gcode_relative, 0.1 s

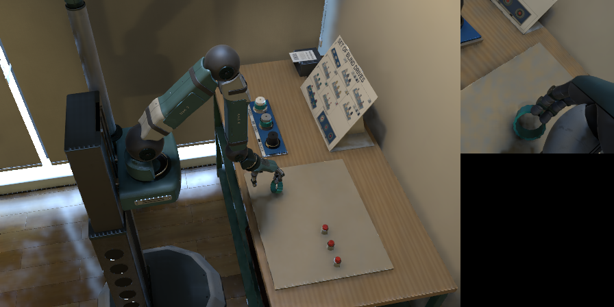R 455 41 76, 0 0 -100, 100 6 0, 64, tips 15 7 125, 24 86 125, 6 86 125. Base. Camera 120 -1072 1434, 13 68 -72, 98 -20 -1

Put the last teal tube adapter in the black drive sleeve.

G91 G1 X5.7 Y0.0 Z-1.5 A0.0 B0.0 C0.0 S64.0
